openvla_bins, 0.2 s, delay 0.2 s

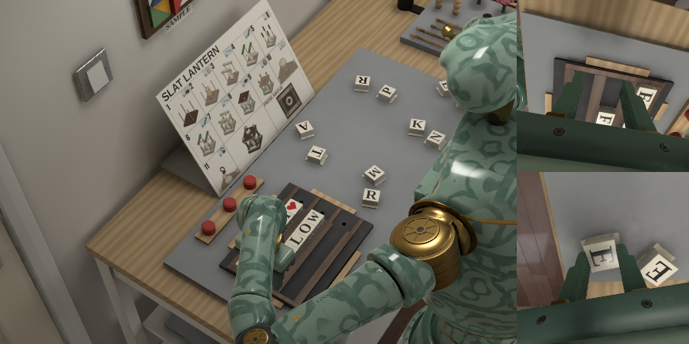R 534 -189 1977, 5 64 77, -91 -28 30, 33. L 17 214 1567, 5 64 77, -81 -42 41, 44. Base. Camera 1457, -5 -64 -76

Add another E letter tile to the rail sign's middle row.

122 123 115 128 128 128 0 128 128 128 128 128 128 101 128 128 128
